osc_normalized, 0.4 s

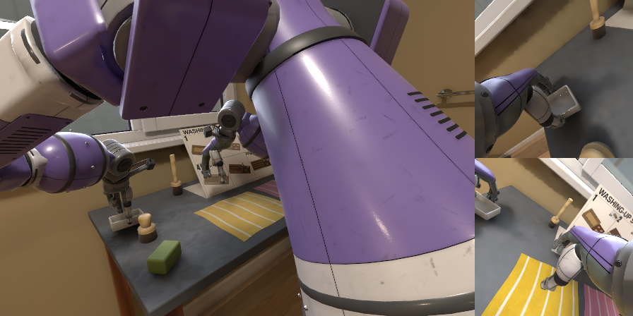R 440 -98 118, 0 0 -100, 100 -3 0, 74, tips 15 2 124, 24 91 125, 7 91 125, -10 40 66. L 540 161 44, 0 0 -100, -100 4 0, 53, tips 15 -12 124, 23 -81 125, 6 -81 125, -10 -42 57. Base. Camera -179 290 329, 77 -61 -21, -63 -77 -8

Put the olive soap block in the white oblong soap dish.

[0.000, 0.000, 0.000, 0.000, 0.000, 0.000, -0.55, 0.000, 0.000, 0.000, 0.000, 0.000, 0.000, 0.000, 0.000, 0.000, 0.000, 0.000, 0.000, -0.028, 0.030, 0.381, 0.000, -0.002, 0.007, 0.20, 0.000, 0.000, 0.000, 0.000, 0.000, 0.000, 0.000, 0.000, 0.000, 0.000, 0.000, 0.000, 0.000, 0.000, 0.000]
